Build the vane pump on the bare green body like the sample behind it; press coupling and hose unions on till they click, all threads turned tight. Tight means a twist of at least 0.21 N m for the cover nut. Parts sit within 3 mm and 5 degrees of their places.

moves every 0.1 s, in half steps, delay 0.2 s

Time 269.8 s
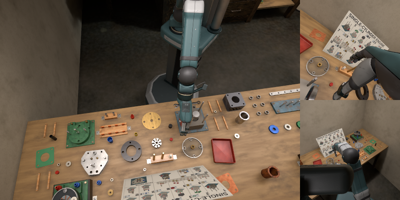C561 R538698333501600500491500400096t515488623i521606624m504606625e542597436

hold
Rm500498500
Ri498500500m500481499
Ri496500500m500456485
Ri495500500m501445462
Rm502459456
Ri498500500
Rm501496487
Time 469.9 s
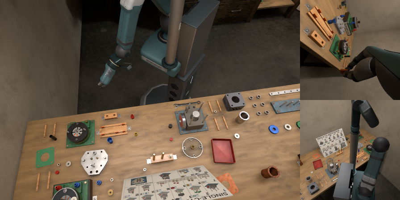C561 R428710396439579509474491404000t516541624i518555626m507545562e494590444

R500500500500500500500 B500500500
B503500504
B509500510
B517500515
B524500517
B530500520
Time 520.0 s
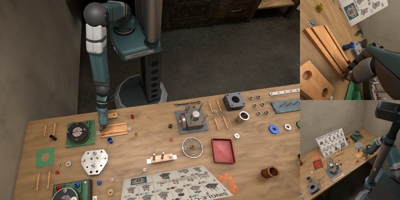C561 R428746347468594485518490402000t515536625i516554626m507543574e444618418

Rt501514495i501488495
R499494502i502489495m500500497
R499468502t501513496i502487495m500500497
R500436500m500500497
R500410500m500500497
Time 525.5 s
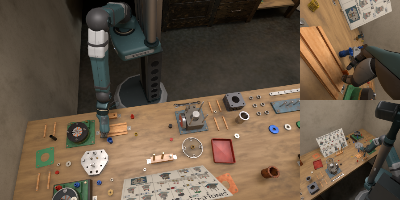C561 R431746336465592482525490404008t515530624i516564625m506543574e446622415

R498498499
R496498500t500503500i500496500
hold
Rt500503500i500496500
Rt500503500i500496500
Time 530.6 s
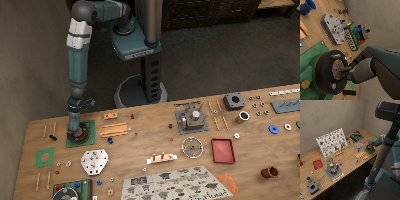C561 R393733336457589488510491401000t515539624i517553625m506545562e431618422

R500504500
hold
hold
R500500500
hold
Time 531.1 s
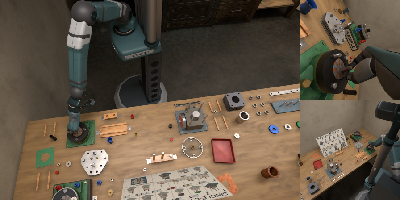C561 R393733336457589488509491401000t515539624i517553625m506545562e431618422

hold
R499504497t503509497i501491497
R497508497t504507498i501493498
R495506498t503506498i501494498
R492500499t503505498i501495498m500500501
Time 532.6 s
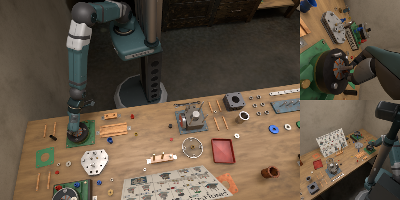C561 R393734335457589488509491401000t514536623i516556625m506545563e430620421

Rt501496500
R499498502
R499482502t502497501
R500466500t502497501
R500460500t500501501i499502500m500500502
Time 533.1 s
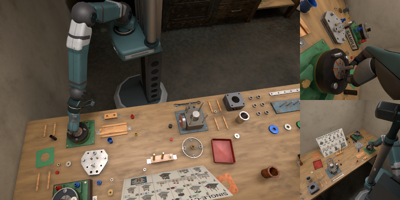C561 R392733335457589488509491401004t515532624i516558625m506545563e431619422

R502468501m500499507
R500482500m500500505
Ri500501500m500500503
Rm500500502
Rm500500502
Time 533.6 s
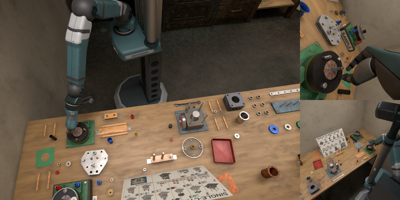C561 R393726335457589488509491401004t515533625i516561625m506544569e432614424

R503496499t500494500i500506500m500500502
R511476494499500497500t500489500i500511500m500500502
R524456486500500496500m500500502
R545446472500500489500m500500502
R563446460500502485500i499502500m500500502
R572446455499502482500
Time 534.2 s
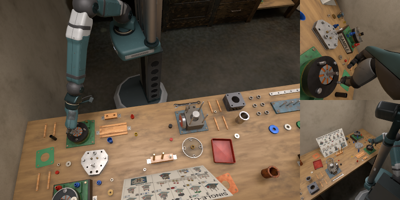C561 R398719332460591488509491401020t515523625i516571625m506544572e435611426

R573444454499502482500m500500501
R573444454501502483500
R575444454501502483500
R575444454501502483500
R575444454503502484500
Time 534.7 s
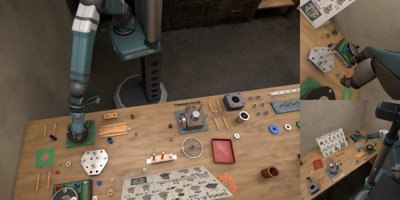C561 R417704320475596489505490401021t515522624i515572625m506544574e443608426

R572444455503504484500
R573442454502504486500
R572440455502504486500
R572440455502504486500
R572442455502504486500
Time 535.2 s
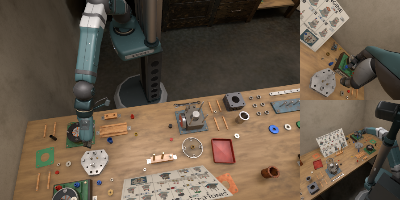C561 R437689308488599492501492400021t515522624i515572625m506544574e450609424

R569444458504506486500
R557452466503504488500
R542466475501504492500
R523482488
hold
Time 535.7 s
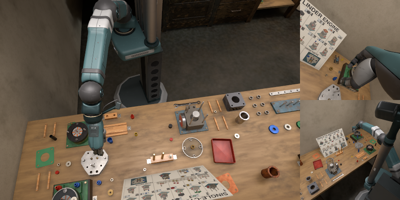C561 R452676299498600495496495400021t515522624i515572625m506544574e454615419

hold
R500500500
hold
R500500500500500500500 B506500506
B515500516
B527501528
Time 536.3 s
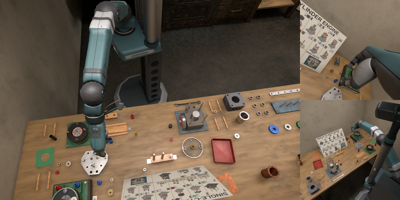C561 R454675298500600495496495400021t515522624i515572625m506544574e455617418

R498502499 B537501538
B546502546
B554503554
R501500498 B560503561
B564504564
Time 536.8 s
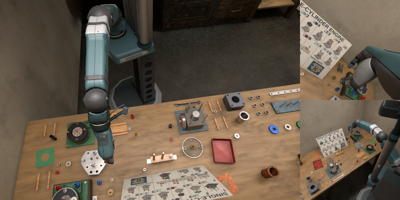C561 R463675290501600495509495401021t515522624i515572625m506544574e450616410

B567504568
R502500501 B568504569
B567504567
B564504565
B559504559
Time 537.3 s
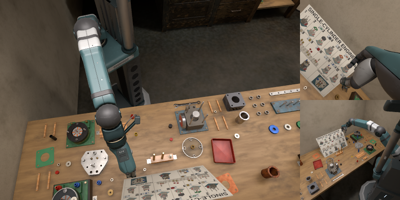C561 R482675279502600495533495406021t515522624i515572625m506544574e439617392

B552503552
B544502543
R497498501 B535502534
R499498502 B525501525
B514501513
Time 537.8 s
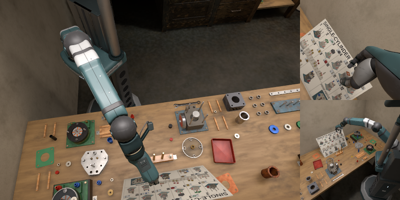C561 R500675273503600496552495415021t515522624i515572625m506544574e434617373

R497500501 B505501507
B501501515
R502498501 B501501531
R505498502 B504501548
B505501559
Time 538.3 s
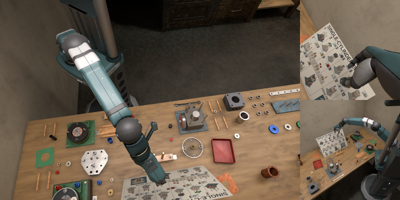C561 R505675274503600496556495417021t515522624i515572625m506544574e434616371

R500500500 B506501566
R499500502 B506501569
B506501568
B505501562
B504501551
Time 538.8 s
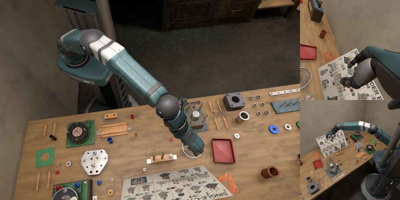C561 R544675303504600497575495435021t515522624i515572625m506544574e451617379

B503501537
R499498497 B502501521
hold
R496500498
hold
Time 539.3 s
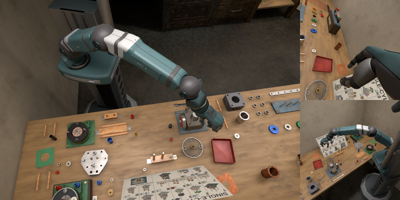C561 R558675319504600497583495444021t515522625i515572625m506544574e457617383

hold
hold
hold
R498528499 B500500500
R497560497
R496586494
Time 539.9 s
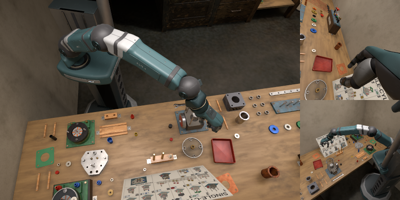C561 R558675319504600497582495444021t515522624i515572625m506544574e457617383

R496596494
R496602494500502500500
R498602495
R496602494
R495602496
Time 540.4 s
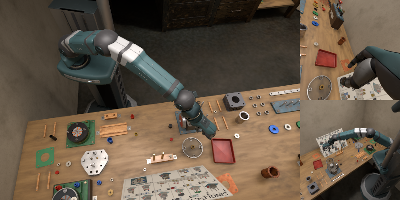C561 R557700317504600497582495443021t515522625i515572625m506544574e460624380

R497596497
R499592497
R498588499
R498584499
R500572500
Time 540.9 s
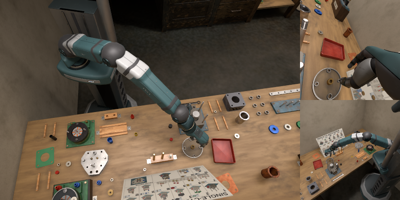C561 R556723316504600497582495443021t515522624i515572625m506544574e464634377

R500556500
R500530500
hold
hold
hold
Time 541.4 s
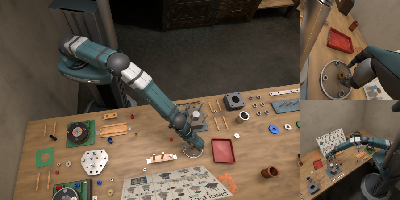C561 R556740316504600497582495443021t515522624i515572625m506544574e466645375

R499500502
R499508502
R499520502
R499528502
R499528502
R497520501
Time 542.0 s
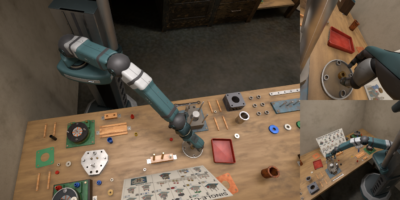C561 R556742317504600497582495443021t515522625i515572625m506544574e466646375

R497510501
hold
hold
Rt500505500i500495500
hold
Rt500505500i500494500
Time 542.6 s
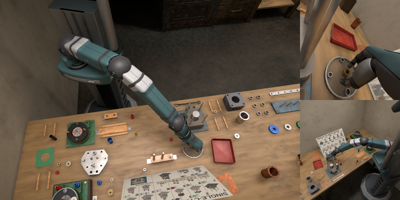C561 R556747317504600497582495443020t515523624i515572625m506544574e467649375

Rt500505500i500494500
Rt499505500i500494500
Rt500505500i501494500
Rt500505500i500499500
Rt500506498i501492498
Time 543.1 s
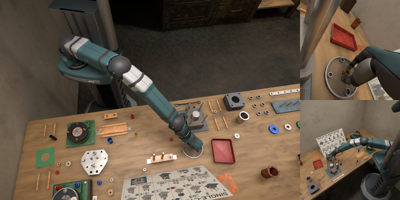C561 R556747317504600497582495443009t515529625i515564626m507544574e467649375

Rt501512496i502485495m500500497
Rt502518494i504480493
R500496500i503481493m500500497
R500470500t502518494i503481493m500500497
R500440500m500500497
R499414502t502519494m500500497
R497400503
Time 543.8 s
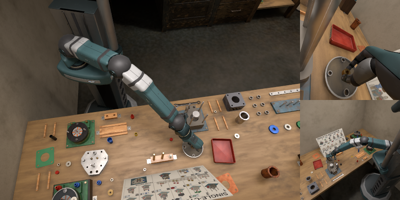C561 R556743317504600497582495443007t516531624i516561625m507544570e467647375

R497394507m500500497
R495394511
R494396515
R491398516500498500500m500500497
R487402525
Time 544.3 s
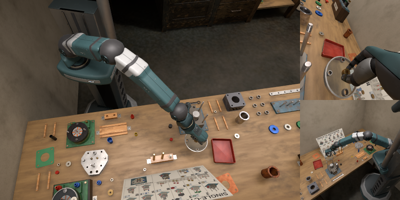C561 R555714319504600497582495443007t516531624i516561625m507544565e461626380

R481412538500496500500
R470440559500494500500
R459470578501492503500
R453488591501492503500
R454492594500490500500
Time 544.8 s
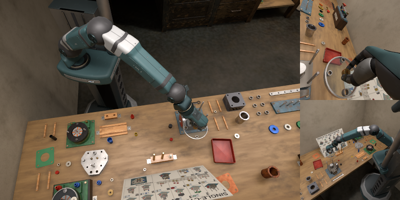C561 R548696332504600497584495447007t516531624i516561626m507544563e452608389

R455490592500490500500
R458484586502490501500
R467476569502492501500
R479472548
R491482525502498501500
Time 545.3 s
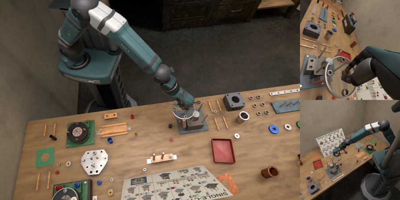C561 R538693352505600497588494453007t516531624i516561625m507544563e443596399

R498492510
hold
hold
B500500499
B500500492
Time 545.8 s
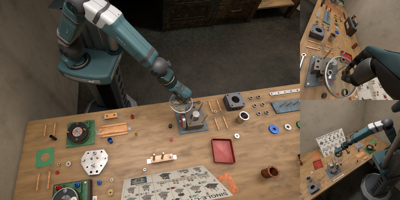C561 R536690357505600497589495455007t516531624i516561626m507544563e439592402

B500500478
R499500497 B500500461
R497500497 B500500447
B500500437
R497498501 B500500431
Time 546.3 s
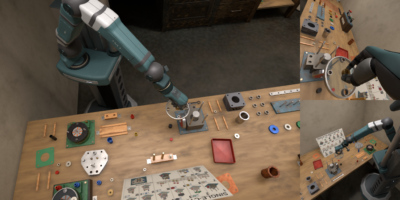C561 R527690343504600497584495446007t516531624i516561626m507544563e435592398

B500500429
R498498499 B500500431
B500500436
R500498500 B500500446
B500500458
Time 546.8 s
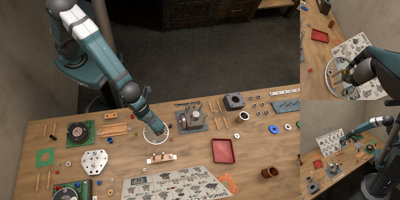C561 R499690315503600496567495426007t516531624i516561625m507544563e424592391

R501498503 B501500473
B500500488
R502498501 B498500494
B494500490
B490500481
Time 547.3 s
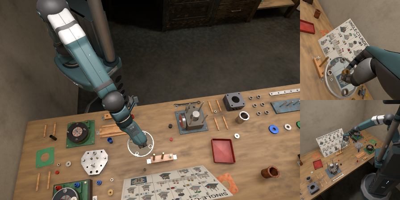C561 R487690307503600496560495420007t516531624i516561625m507544563e420592390

B485500472
R497498501 B481501463
B477501455
R497498501 B473501449
B470502443
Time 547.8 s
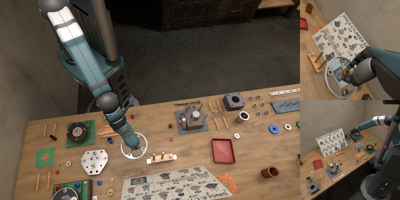C561 R478690304502600496552495415007t516531624i516561626m507544563e420592393

R500498500 B467502435
B465502432
R498500499 B462503428
B460503422
B458503420
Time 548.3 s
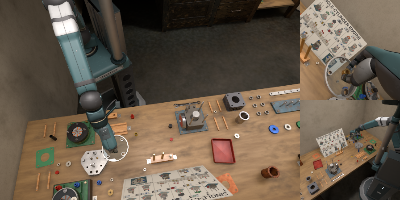C561 R458690302501600495531495405007t516531624i516561626m507544563e421592401

B458503419
B458503417
B458504417
R497498501500500500500 B458504417
B458504420
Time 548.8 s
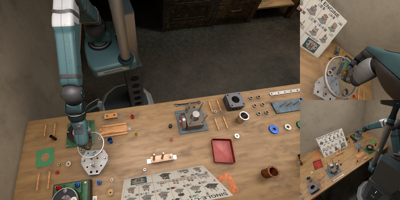C561 R430690307500600495501495400007t516531624i516561626m507544563e426592412

R500498500 B460503423
B462503427
B464503430
B466503435
R502498501 B469502442
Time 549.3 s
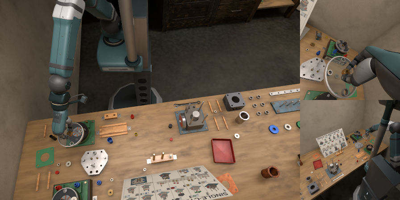C561 R406690319498600495471495404007t516531624i516561626m507544563e433592422

B473502449
B477502455
B481502462
R500500500 B485501470
B489501478
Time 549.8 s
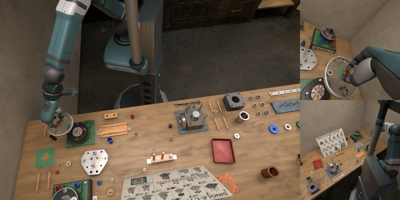C561 R392690332497600496452495413007t516531624i516561625m507544563e441592427

B493501485
R500498500
hold
hold
hold
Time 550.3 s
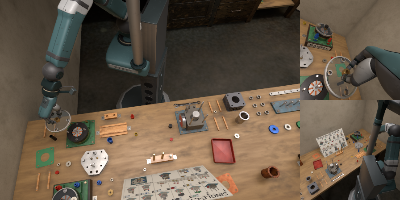C561 R391690335497600496448495415007t516531624i516561625m507544563e443592427

hold
hold
hold
hold
hold
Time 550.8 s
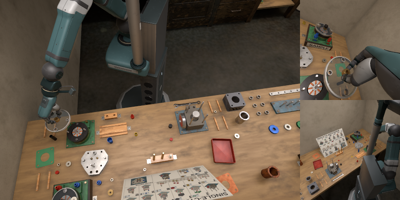C561 R390690335497600496448495415007t516531624i516561625m507544563e443592428

R506522501502498501500 B500500500
R514550502502496501500
R519572502503494503500
R522584505503492503500
R523586503503490503500
R523584503503492503500
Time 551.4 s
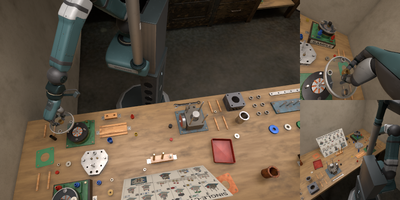C561 R392699335497600497450496413007t516531624i516561626m507544563e441595424

R516568503502494501500
R510548502
R504526502500498500500
hold
hold
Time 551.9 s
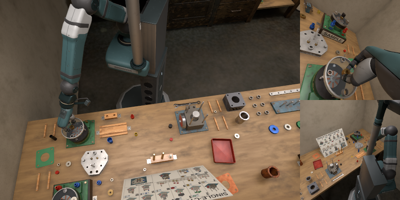C561 R397719336495600499456497410007t516531624i516561626m507544563e438602416

hold
hold
hold
R502502501
R502508501
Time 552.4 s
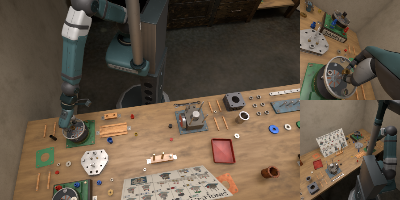C561 R397720336494600499456497410007t516531624i516561626m507544563e438603415

R501510503
R499510502499498502500
R499510502
R500510500
R502510501
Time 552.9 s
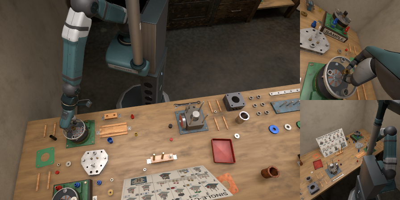C561 R397722336494600499457496410007t516531624i516561626m507544563e437603414

R502510501
R500510500
R500510500
R500510500
R499510502
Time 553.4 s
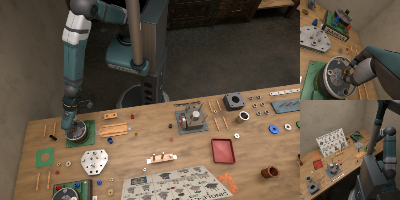C561 R397725336494600499457496410007t516531624i516561626m507544563e436605413

R499510502
R500510500
R500510500
R500510500
R500512500
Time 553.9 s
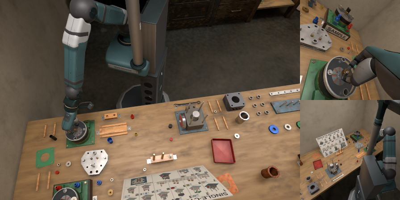C561 R397728336494600499457496410007t516531624i516561625m507544563e436607412

R500512500
R500510500
R499506502
hold
hold
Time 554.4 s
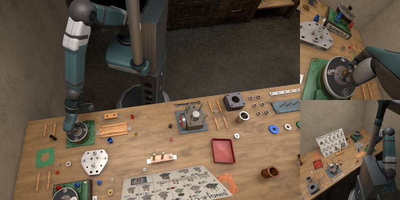C561 R397731336494600499457496410007t516531624i516561625m507544563e435609410

R500500500
hold
hold
hold
R500498500
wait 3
R500500500t501513496i501487496m500501500
Rt500504499i500496499m500501500
Rt500499500i500501500m500499500
Rt500497500i501503500m500499500
Rt500495500i500505500m500499501
Rt500491500i500510500m500498503
Rt499492500i499507500m500500507
Rm499501508
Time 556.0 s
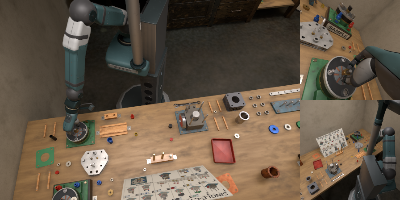C561 R397731336494600499457496410012t516528625i516565626m507544563e435609410

Rt499496500m500500506
Rm500500505
R500494500t499499500m500500502
R500472500m500501502
R498452495t500499500i500502500
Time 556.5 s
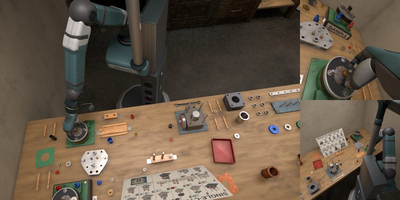C561 R397731336494600499457496410023t515520624i515572626m507543572e435609410

R493448466t501500500
R487458435499500497500i500502500
R482478413500500496500
R481492404500500496500
R481500404
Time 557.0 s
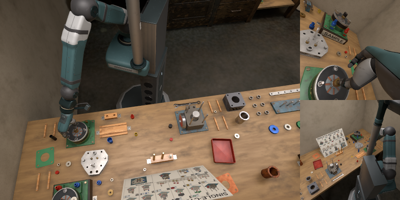C561 R395721329494600498457496410025t515519624i515574626m507544574e437607411

R479504403499500497500
R481514404499500497500
R484530417499500497500
R489560445
R494580473
